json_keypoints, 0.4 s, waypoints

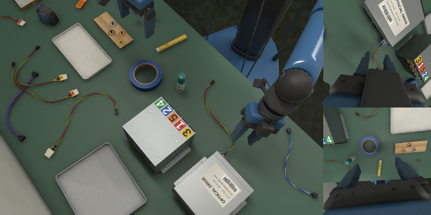R 530 -188 225, 8 2 -100, -15 -99 -3, 94. L 599 232 108, 39 -10 -91, 45 -85 28, 40. Base. Camera 916 204 903, -30 -24 -92, -60 80 -2
{"right": {"points": [521.2, -190.6, 344.3, 539.0, -131.7, 226.6, 521.9, -244.3, 222.8]}, "left": {"points": [552.5, 244.0, 218.1, 613.0, 206.8, 116.8, 586.0, 257.4, 99.8]}, "base": [0.0, 0.0, 0.000]}

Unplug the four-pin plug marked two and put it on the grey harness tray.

{"right": {"points": [521.3, -190.6, 344.2, 539.2, -131.7, 226.5, 522.0, -244.3, 222.7]}, "left": {"points": [562.2, 236.7, 185.5, 615.1, 193.7, 82.4, 621.8, 253.0, 78.4]}}
